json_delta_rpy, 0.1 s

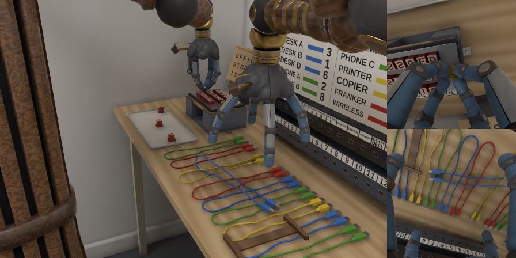R 364 -343 178, 0 0 -100, 67 74 0, 195, tips 0 -110 179, 110 0 179, 0 110 179, -110 0 179. L 680 160 124, 1 -5 -100, -25 97 -5, 17, tips 0 19 179, 18 0 179, 0 -18 179, -19 0 179. Camera -273 -792 550, 62 66 -42, 73 -69 0

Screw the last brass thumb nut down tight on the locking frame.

{"left": {"rotation": {"roll": 0.0, "pitch": 0.0, "yaw": 10.7}}}
